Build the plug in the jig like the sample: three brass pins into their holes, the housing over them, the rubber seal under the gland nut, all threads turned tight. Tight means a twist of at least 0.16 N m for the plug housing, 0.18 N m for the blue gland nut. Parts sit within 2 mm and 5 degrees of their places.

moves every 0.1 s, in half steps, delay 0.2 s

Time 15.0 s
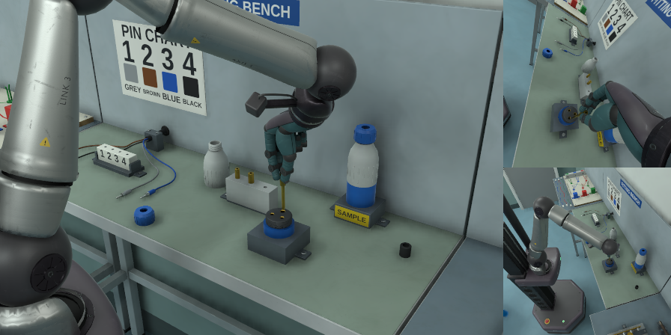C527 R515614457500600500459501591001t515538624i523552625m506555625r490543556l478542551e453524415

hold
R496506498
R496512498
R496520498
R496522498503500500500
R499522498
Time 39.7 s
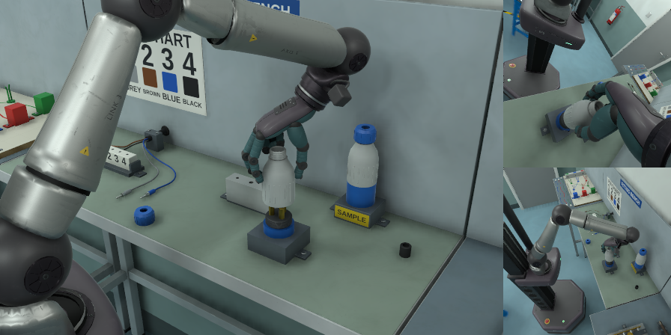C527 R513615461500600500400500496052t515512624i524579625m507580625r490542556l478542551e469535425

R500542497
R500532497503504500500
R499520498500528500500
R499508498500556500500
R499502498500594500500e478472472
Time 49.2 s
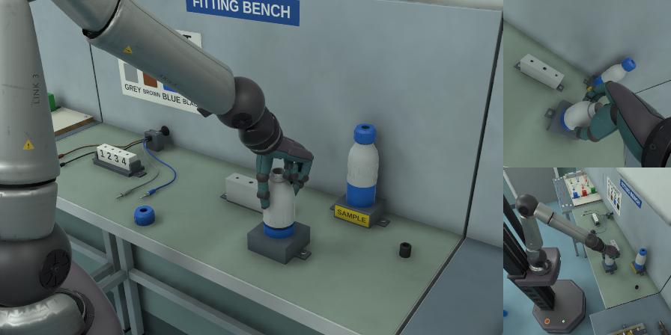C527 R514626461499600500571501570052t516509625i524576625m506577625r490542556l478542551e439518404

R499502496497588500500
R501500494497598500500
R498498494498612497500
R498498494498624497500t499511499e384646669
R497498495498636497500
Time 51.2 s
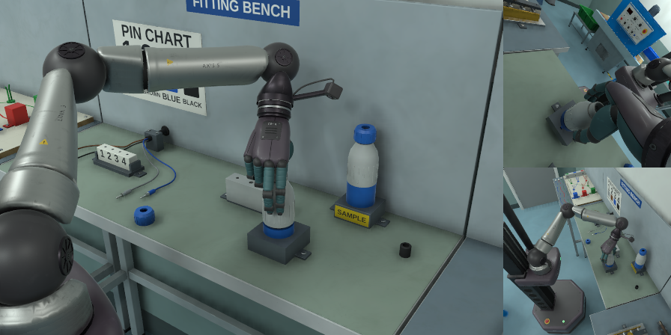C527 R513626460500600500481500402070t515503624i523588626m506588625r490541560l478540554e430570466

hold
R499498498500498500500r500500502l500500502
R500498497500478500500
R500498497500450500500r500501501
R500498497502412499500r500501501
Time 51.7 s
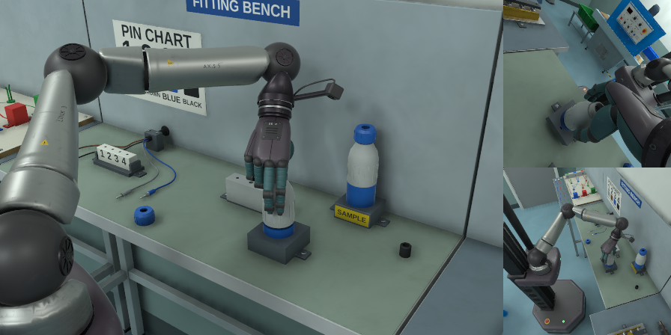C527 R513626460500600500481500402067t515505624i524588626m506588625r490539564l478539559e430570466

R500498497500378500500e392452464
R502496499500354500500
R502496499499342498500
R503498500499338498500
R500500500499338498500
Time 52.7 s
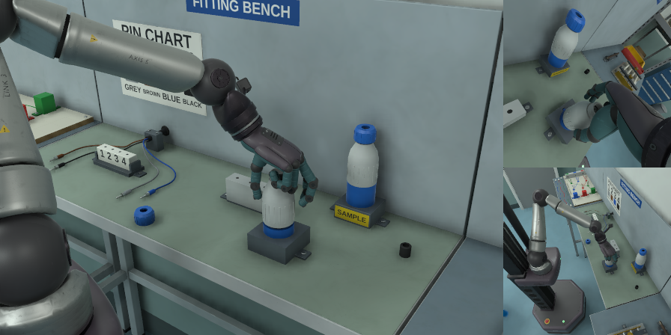C527 R514626460498600499599502488067t515505624i524588626m506588625r490540566l478539560e411536437

R498494501503424498500e592450387
R498494501503432498500
R500494500503432498500e571478421
R499494498502432499500
R499494498502430499500
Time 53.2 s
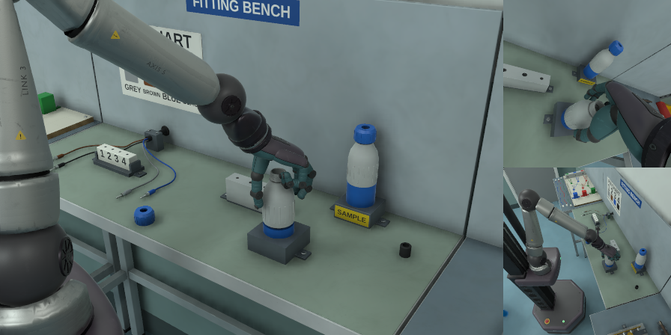C527 R514627461499600499586501550067t515505624i524588626m506588625r490540566l478539560e432520411

R500494500502430499500
R500494500502426499500
R498496501502406499500
R497496500502378499500
R497496500503356500500
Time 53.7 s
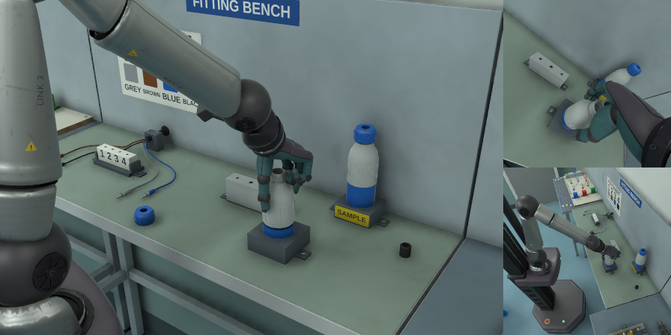C527 R514626461499600499555501584067t515505624i524588626m506588625r490540566l478539560e443518402

R498498497503344500500e603540545
R497498495503340500500
R497500492501338502500
R496500491500336503500
R498500490500338503500t500503500i500498500m500496500e579564560
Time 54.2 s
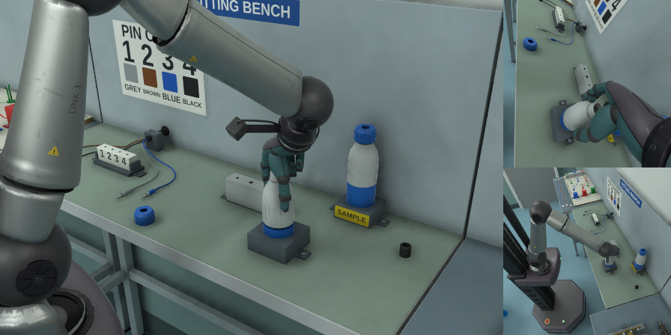C527 R513626462501600500467501594067t515505624i524588626m506588625r490540566l478539560e460523407

R499500491498360501500t500505500i500496500m500495500
R500500493498390501500m500495500
R500500493497430500500t500505500i500496500m500495500
R499500496t500499500i500496500m500495500
Ri500495500m500495500
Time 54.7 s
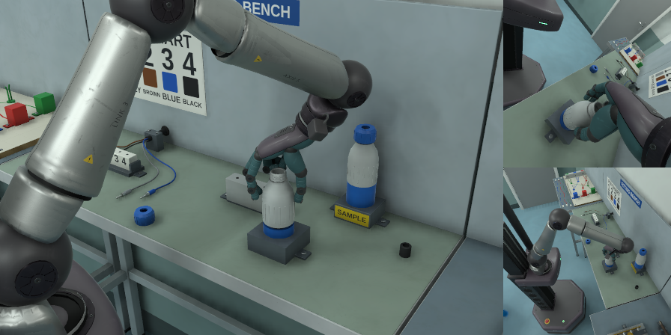C527 R513626461501600501403500523060t515508624i524584626m506583625r490540566l478539560e474534417

Ri500495500m500495500
R500500497498498501500i500495500m500500501
R500500497i500495500m500501500
Rt500501500i500499500m500499500
R500500497500502500500t500506500i500498499m500496499r500500499l500500499
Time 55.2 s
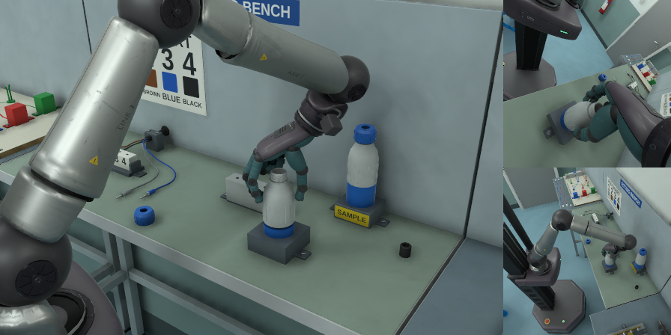C527 R513626461500600500400500507055t515507624i524578626m506578626r490540566l478539560e475536419

R499500498500522500500t500510500i500496499m500494499r500500497l500500497
R499500498500550500500t500513499i499493499m500494498l501500497
R500498500502586499500r500500497
R500500500502616499500t501512499i499493499m500493498r500500497l501501498
R501498502502636499500m500493499l501500498e440450456
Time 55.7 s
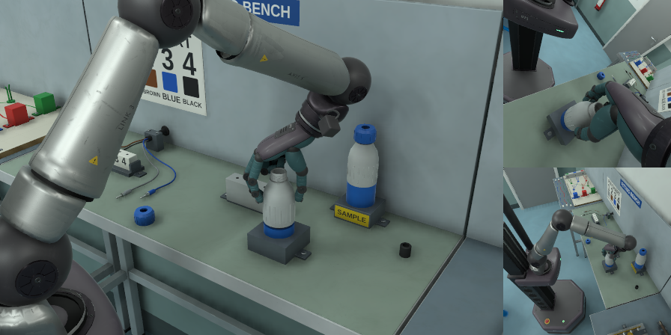C527 R513626461500600500401500516052t515509624i524577625m506577625r490540564l479539557e475535418

R503498500500646500500r500500497l500500498
R504498499500650500500r500500497l500500498
R503500498500650500500
R505500497502650499500t502512499r500501497l500501498
R504500495502650499500
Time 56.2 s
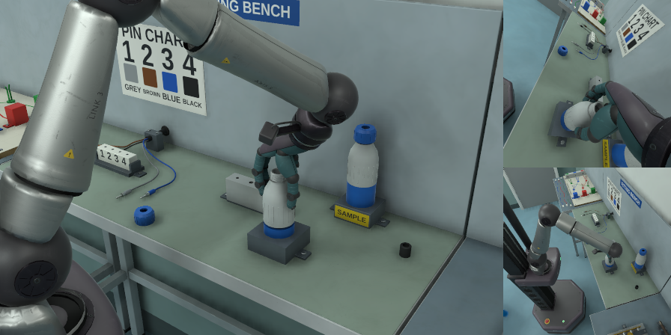C527 R513626461500600500448501586052t515509624i524576625m507577625r491540560l479540554e464526409

R503500493502634499500
R501500492500614500500r499501499l500501499
R501500494499596498500
R501500494499584498500
R499500496499576498500i499492499r500502499l500500499
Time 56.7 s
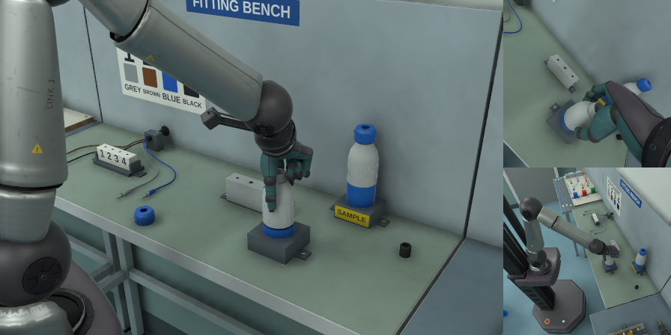C527 R514626461499600500540500592052t516510624i524577625m507577625r490541557l479541552e447519401

R499500496500570497500
R500502497499568498500
R500500497499566498500t499511499e421522582
R499502496497574500500e407536604
R501500494497588500500
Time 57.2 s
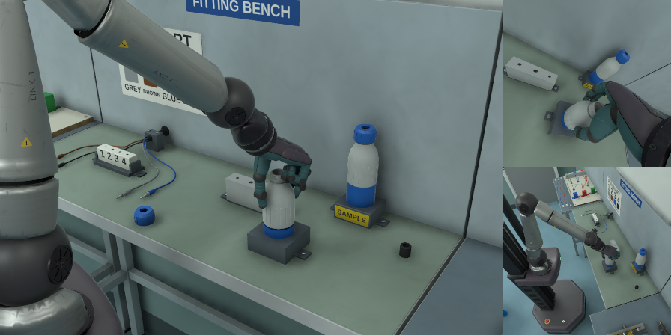C527 R514627461499600501581500558052t517510624i524577625m507577625r490543556l478542551e436518406

R500500493497602500500
R500498493496618498500
R498498494496632498500
R498498494496642498500
R497498495496648498500
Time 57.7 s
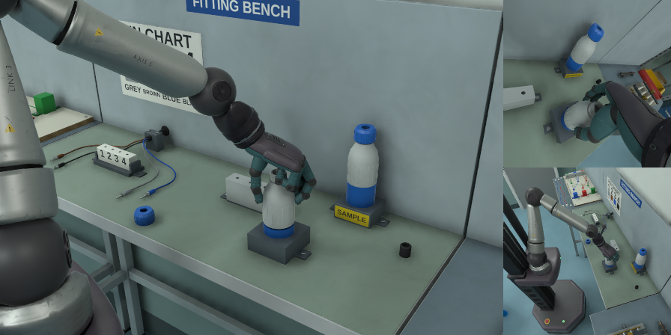C527 R514627460499600501600501502052t516509624i524577625m507577625r490543556l478542551e415530431

R497498495497650500500
R495498496497650500500
R495500496498650501500
R493500497498648501500t501510500i499495500m500495499
R495498496498626501500t501504500i500498500m500498500
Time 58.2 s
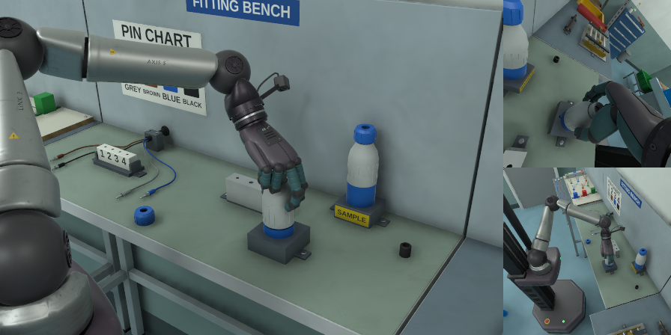C527 R514627460500600501557501418052t515509624i524576625m507576625r490543556l478542551e411559458

R496498498497598502500t500499500i500501500m500501500
R496498498500560503500t500497500i500503500m500503500
R499498498500532503500t501496500i500505500m500505500
Rt501494500i500511500m500511500r500499502l500499501
Rt501497500i500509500m500509500r500498506l501498505
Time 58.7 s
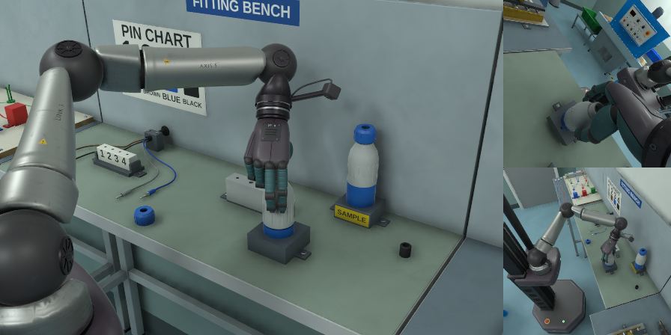C527 R513627460501600500481500402056t514507624i524577625m507578626r490543556l478542551e430569465

Rt500502501r500498504l500499504
Rr500499507l500499503
R498500497500496500500t500503500r500499505l500500502
R500498497500474500500e474498498
R500498497500442500500r500500502l501500502
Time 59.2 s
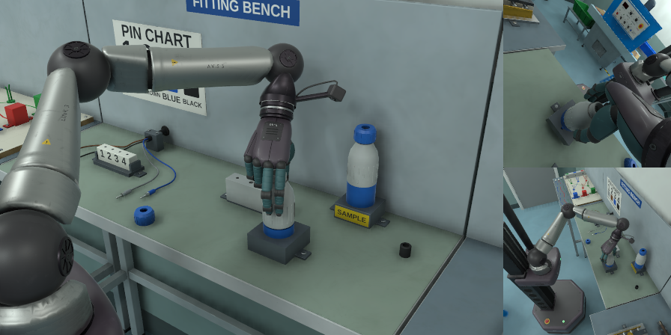C527 R513627460500600500475500403068t515505625i524588625m507588626r490541561l478540555e432569465

R502496499502404499500r500500501
R502496499500372500500l500500502e389452463
R502496499500352500500l500500502
R502498499499342498500
R502498499499338498500
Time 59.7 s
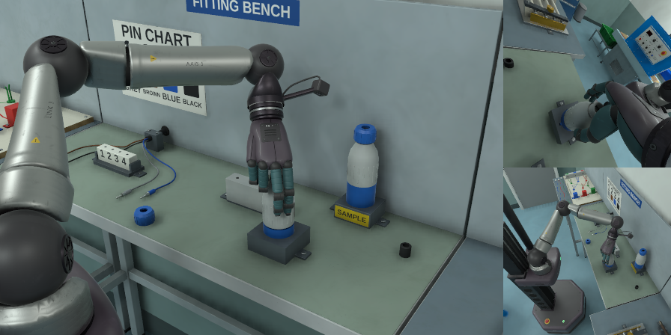C527 R514627460500600501517501401067t515506624i524588625m507588626r490540566l479540558e421565463

R500500500499338498500
R500500500499342498500
R498502501500348497500
R498500501500368497500
R497498502502394496500
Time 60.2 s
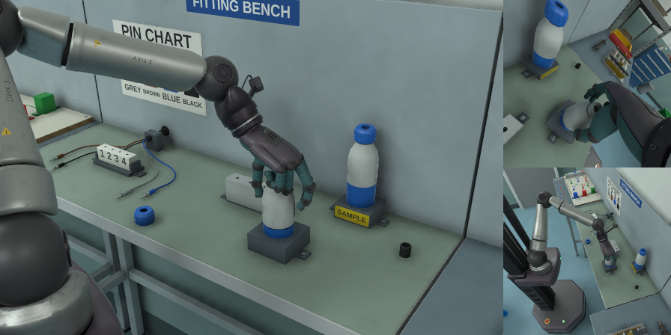C527 R514627460498600500594502467067t515506624i524588625m507588626r490540566l478539559e409542443

R498494504502416496500e594428376
R497494502503430498500e584452397
R498494501502436499500
R499494498502438499500e576474417
R500494497502436499500e567484429
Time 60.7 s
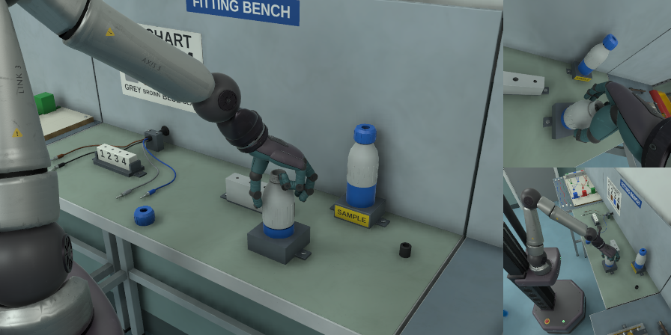C527 R514627461499600499592501539067t515506624i524588625m507588626r490540566l478539559e428521416

R499494498502436499500
R499494498502434499500
R498494501502434499500
R498496501502422499500
R498498501502396499500e563512510
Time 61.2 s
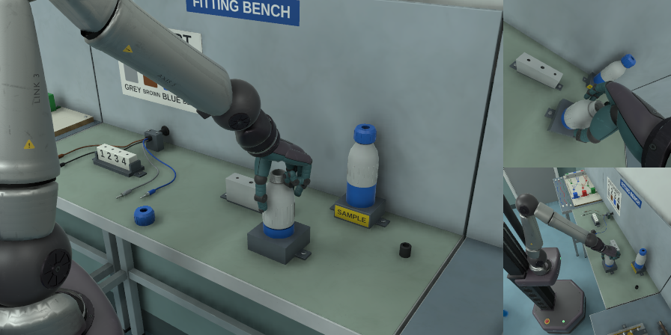C527 R514627461500600499568501573067t515506624i524588625m507588626r490540566l478539559e441518403

R497498500503370500500
R499496498503352500500
R498498497503342500500
R498498494503338500500
R496500491501338502500
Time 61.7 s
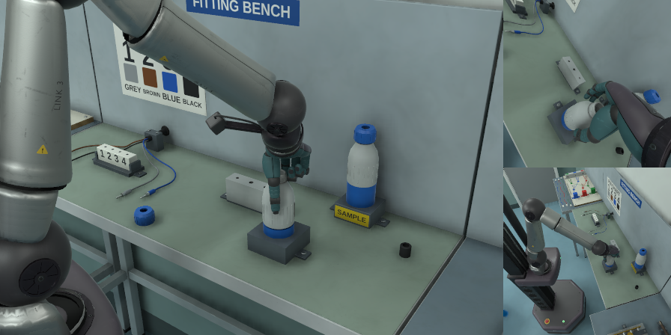C527 R513627462500600499504501600067t515506624i524588625m507588626r490540566l478539559e453521404

R498500490500338503500
R498500490498348501500t500506500i499495500m500495500
R499500491498376501500
R500500493498410501500t500506500i500495500m500495500
R499500496498448501500t500499500i500495500m500495500
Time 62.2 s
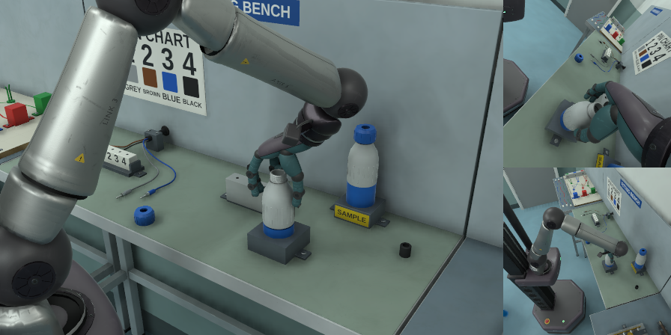C527 R513626461501600501414500551065t515507624i524587625m507587626r490540566l478539559e472531412

R499500498497474500500i500495500m500495500
R499500498497490500500i500495500m500494500
Ri500495500m500494500
Ri500495500m500494500
Rt500505500i500499500m500498499
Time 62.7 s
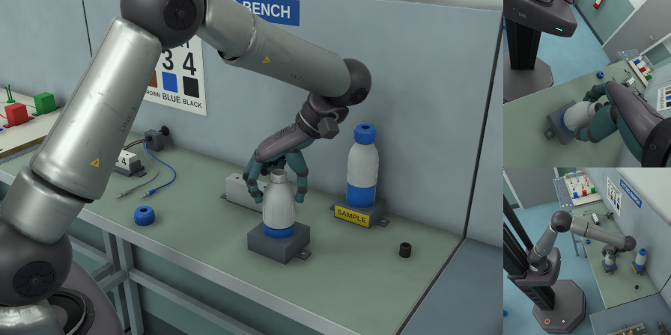C527 R513626461500600501401500513056t516507624i524578625m507579626r490540566l478539559e476535416

Rt500515499i500497499m500496498r500500498l501500499
R500500497500512500500t501523498i499493498m499492497r500500497l501500497
R499500498500538500500t501524497i499490498m499489497
R499500498500572500500t501524497i499488498m500488497r500500497l500500498
R500500500500610500500r500500497l500500498e459462465
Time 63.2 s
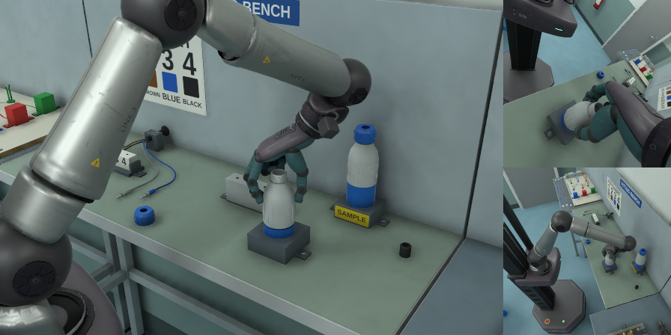C527 R513627461500600500401500515052t515510624i524577625m506577625r490540564l479540557e476535416

R501500502500638500500l500500498
R503500500502654499500m499488497r500500497l501501498
R504500499502660499500
R503500498502662499500t503524497r500501497l500501498
R505500497500658500500
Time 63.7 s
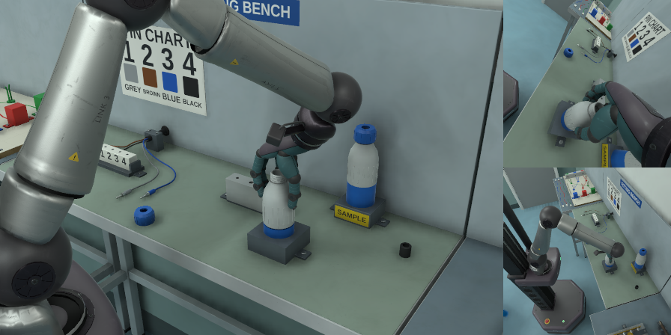C527 R513627461500600500441501581051t515510624i524576625m506577625r490540560l479540554e468528409

R504500495500648500500
R504500495502638499500r499501498l500501498
R503502493500618497500
R503502493500596497500
R501502494500578497500t502523497r500502499
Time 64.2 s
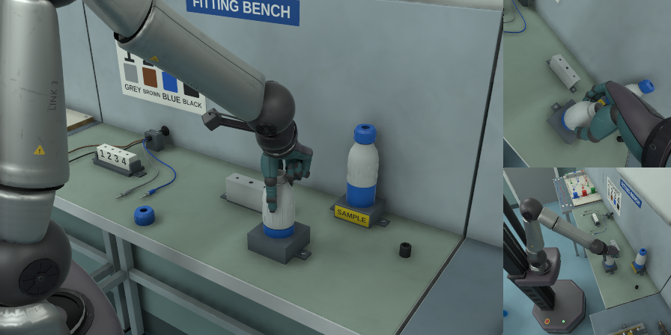C527 R514627461499600499539501592051t515510624i524576625m506577625r490541557l478541551e449519401

R501502494499568498500
R500502497499564498500
R500502497499566498500e428514572
R499502496499568498500
R501502494499570498500
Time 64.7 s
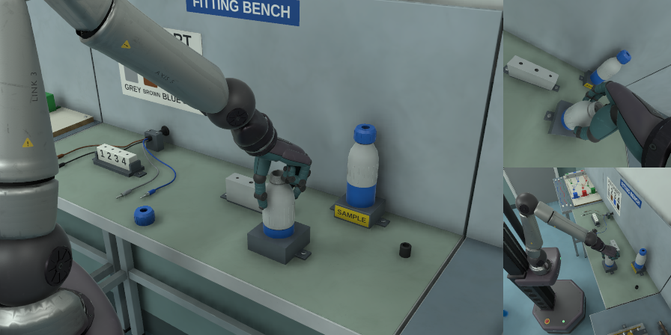C527 R514627461499600500580500560051t517510624i524577625m506577625r490543555l478542551e438518404

R501500494497570500500e405548608
R501500494496578498500
R501500494496598498500
R500500493496622498500t499523497
R500500493497642500500
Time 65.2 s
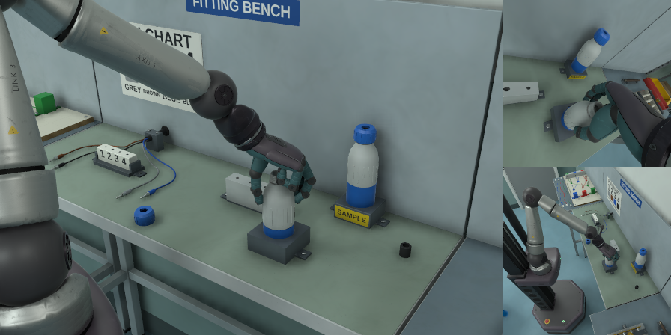C527 R514627461499600501599501514051t517510624i524577625m506576625r490543555l478542551e422525422

R498500494497654500500
R497500495497660500500
R497500495496660501500
R495502496496648501500
R495502496496632501500
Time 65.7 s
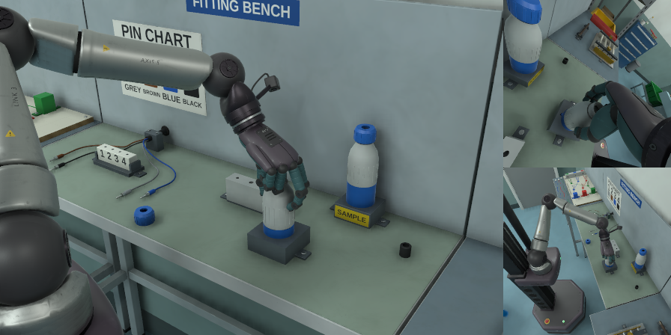C527 R514627460500600502568502427051t515510624i524576625m506576625r490543555l478542551e409552452

R495502496497612502500
R495500496497596502500
R495500496498578504500
R495500496498562504500t505524497i498490499
R496500498500540503500
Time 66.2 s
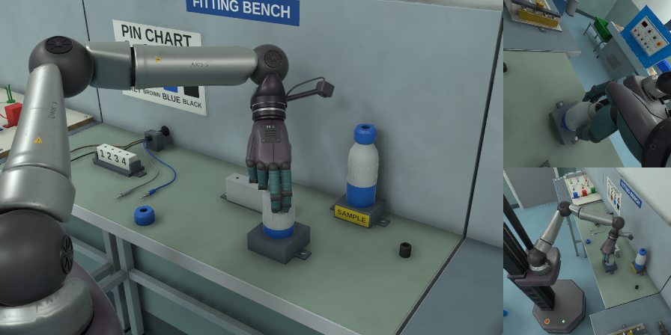C527 R514627460502600501493501400051t512510624i524575625m506576625r490543555l478542551e426567464

R496500498500522503500t508524497
hold
R496500498
hold
R496500498498502501500t508525497i498490498
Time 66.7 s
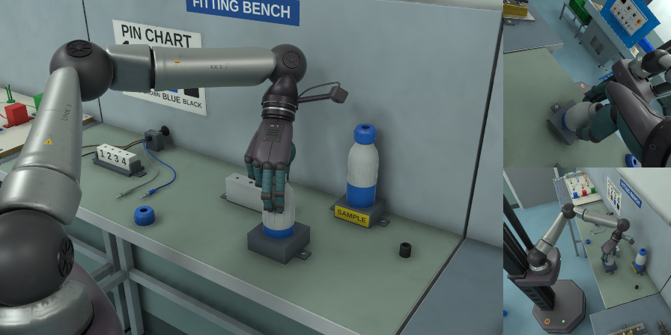C527 R514627460501600501471501404051t512510624i524575625m507576625r490543555l478542551e433569465

hold
hold
R498500497500512500500
R496500498500524500500
R496500498498530501500t509525497e531494495
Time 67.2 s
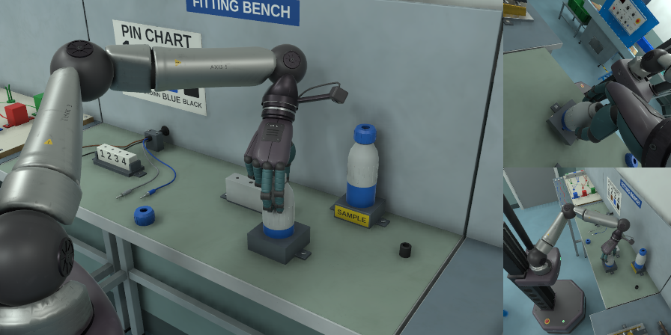C527 R513627460501600500470500405051t513509624i524575625m507576625r490543555l478542551e433569465

R497500500500530503500
hold
hold
hold
R497500500500504500500t511524496
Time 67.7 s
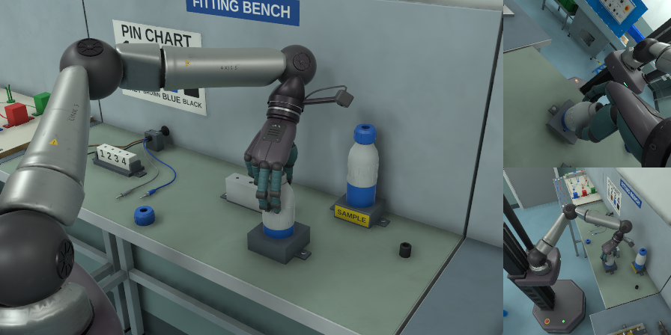C527 R513627460500600500456500410051t513510624i524575625m507577625r490543555l478542551e437568465

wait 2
R498500497t509518498i498492499m499491498e507490495
Rt503506500i499497500m500497500e506482491
R498490497500494500500t500499500i500501500m500501500e501468484
R499476498500482500500t500497500i500503500m500503500e491464484
R499456498500464500500t500496500i500505500m500505500e475458481
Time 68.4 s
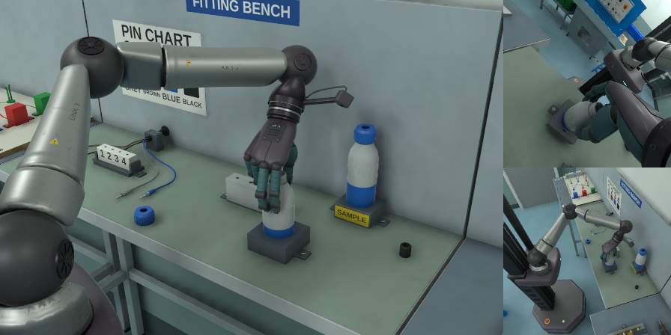C527 R513627460500600500455500411052t513509624i524575625m507577625r490543555l478542551e438567464

R500436497500446500500t501493500i499513500m500510500r500498504l500498504e457454477
R500414497500426500500t501498500i499510500l500499503e440442466
R502398496500408500500t502509501i499492500m499492500r500498510l501498508e425428452
R511400495500390500500t501514501i500489500
R524416493500374500500t501513500i500490500m500488500
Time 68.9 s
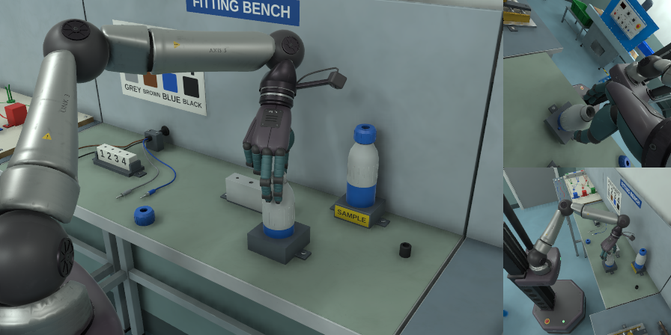C527 R513619460500600500479500402069t514503624i524587626m507587626r490541559l478540553e433558460

R546454489500366500500t500510499i500494499m500494499
R567490487499360498500t500508500i500494500m500495500
R578518487499358498500t500503500i500495500m500496500
R584532487499358498500t500503500
R581534487500364497500t500503499i500498499m500497499
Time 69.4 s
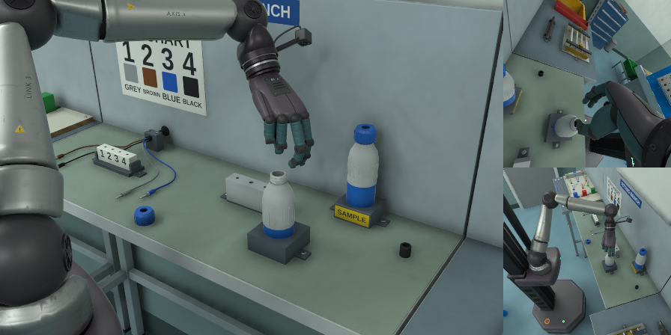C527 R519605459499600501557501418037t515520624i524573625m506572625r490541566l479539559e420541445

R578534487502372499500t501509498i500495499m500496498r500500498l500500498
R570528488503386498500t500501500i500501500m500501500r500499500l500500501
R558522489502402496500i500502501m500502501l500500501e593456406
R550516492504416495500r500500501l500500501
R545514491502426496500
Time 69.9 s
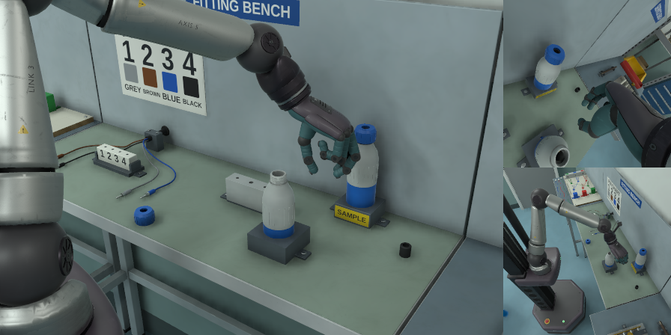C527 R535612456498600499600502494025t515527623i524567625m506568624r490540565l479539559e432526425

R546514489500426497500
R549516490498424497500
R552516490495420493500
R554518489492414489500
R559522490487400478500
